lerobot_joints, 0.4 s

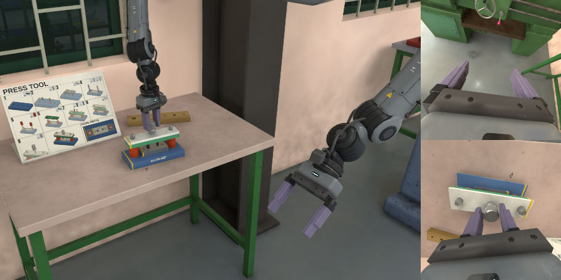R joints 63 58 -126 96 -30 -18 -150, 296 -381 137, 1 1 -100, 100 3 1, 38. L joints 66 64 -123 94 14 -22 -89, 528 378 260, 73 -13 -67, -18 -98 0, 94. Torso joints 744. Base. Camera 1185 748 854, -64 -60 -48, -69 73 1
{"right_j1.pos": 62.7, "right_j2.pos": 58.4, "right_j3.pos": -126.0, "right_j4.pos": 95.5, "right_j5.pos": -30.5, "right_j6.pos": -18.4, "right_j7.pos": -150.4, "right_grip.pos": 40, "left_j1.pos": 65.8, "left_j2.pos": 63.6, "left_j3.pos": -123.0, "left_j4.pos": 94.0, "left_j5.pos": 14.2, "left_j6.pos": -21.5, "left_j7.pos": -89.4, "left_grip.pos": 100, "t1.pos": 744.3, "forward.pos": 0.0, "left.pos": 0.0, "turn_left.pos": 0.0}

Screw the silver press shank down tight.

{"right_j1.pos": 64.0, "right_j2.pos": 57.8, "right_j3.pos": -127.9, "right_j4.pos": 95.6, "right_j5.pos": -29.9, "right_j6.pos": -18.0, "right_j7.pos": -160.0, "right_grip.pos": 17, "left_j1.pos": 65.8, "left_j2.pos": 63.6, "left_j3.pos": -123.0, "left_j4.pos": 94.0, "left_j5.pos": 14.2, "left_j6.pos": -21.5, "left_j7.pos": -89.5, "left_grip.pos": 100, "t1.pos": 744.3, "forward.pos": 0.0, "left.pos": 0.0, "turn_left.pos": 0.0}
